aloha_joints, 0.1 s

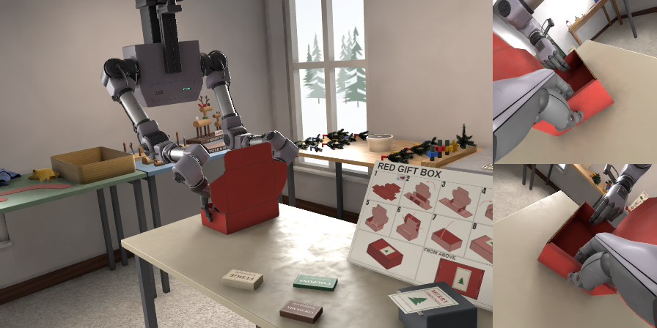R joints 31 -10 64 25 -96 -90, 529 -94 802, 1 -6 -100, -13 99 -6, 3, tips 15 39 124, 21 58 125, 5 57 124, -12 43 56, -28 40 50. L joints 16 1 84 49 -89 -79, 496 133 801, 6 -19 -98, -13 97 -20, 4, tips 16 -34 123, 21 -54 124, 5 -54 125, -12 -43 55, -28 -40 51. Torso joints 493. Base. Camera 1971 -780 1366, -84 49 -23, 52 85 -9
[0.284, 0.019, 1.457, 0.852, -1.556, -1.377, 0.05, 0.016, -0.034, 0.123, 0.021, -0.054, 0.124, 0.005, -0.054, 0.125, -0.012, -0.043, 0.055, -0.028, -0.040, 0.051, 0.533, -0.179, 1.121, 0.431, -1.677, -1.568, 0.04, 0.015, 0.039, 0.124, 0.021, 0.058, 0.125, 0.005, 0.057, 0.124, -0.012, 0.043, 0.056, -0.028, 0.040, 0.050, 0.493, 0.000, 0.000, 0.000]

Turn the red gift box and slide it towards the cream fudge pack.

[0.298, -0.043, 1.465, 0.680, -1.613, -1.333, 0.00, 0.019, -0.063, 0.110, 0.020, -0.040, 0.118, 0.005, -0.039, 0.117, -0.012, -0.043, 0.056, -0.028, -0.040, 0.052, 0.529, -0.180, 1.127, 0.424, -1.681, -1.567, 0.00, 0.021, 0.073, 0.105, 0.020, 0.043, 0.120, 0.005, 0.046, 0.120, -0.012, 0.043, 0.056, -0.028, 0.040, 0.050, 0.492, 0.000, 0.000, 0.000]
